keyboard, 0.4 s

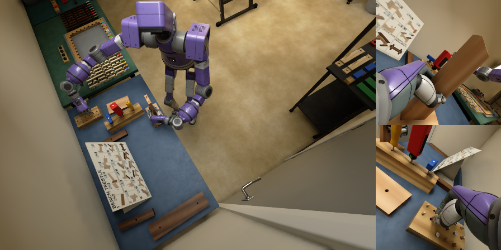R -769 1225 600, 0 100 0, 50 0 -86, 0, tips 15 37 124, 16 56 125, 6 44 69, -10 40 61. L -325 1196 591, -51 16 85, 86 12 49, 13, tips 15 -24 124, 21 -52 126, 4 -51 125, -12 -49 119. Base. Camera 2111, -6 93 36, 100 6 0

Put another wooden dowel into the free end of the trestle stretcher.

R> d32 r66 q5 middle 0 0 -3 ring 0 1 -3 L> x13
